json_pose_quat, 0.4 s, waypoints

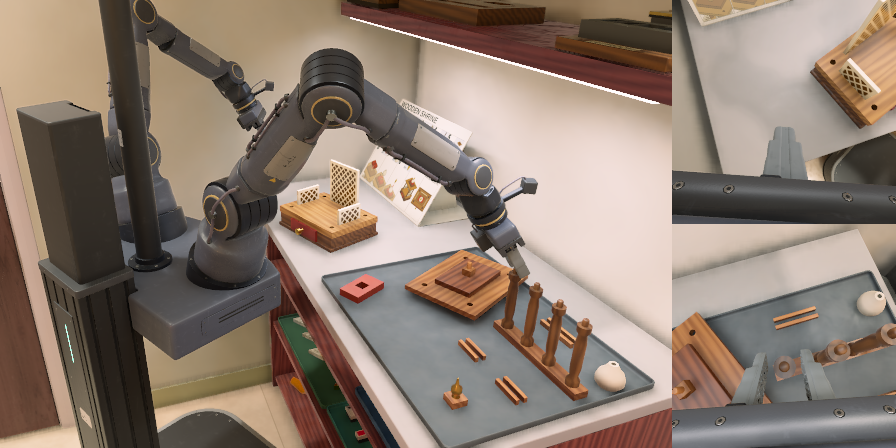R 401 -609 159, 43 -34 -84, -62 -79 0, 34. L 528 245 187, 36 -36 -86, -76 -65 -4, 0. Base. Camera -566 -1025 707, 67 61 -42, 68 -73 1
{"right": {"position": [0.401, -0.609, 0.159], "rotation": [0.093, 0.906, -0.313, 0.268], "gripper": 0.034}, "left": {"position": [0.528, 0.245, 0.187], "rotation": [0.089, 0.875, -0.408, 0.245], "gripper": 0.000}, "base": [0.000, 0.000, 0.000]}

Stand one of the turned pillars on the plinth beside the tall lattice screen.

{"right": {"position": [0.400, -0.609, 0.160], "rotation": [0.093, 0.906, -0.313, 0.269], "gripper": 0.000}}
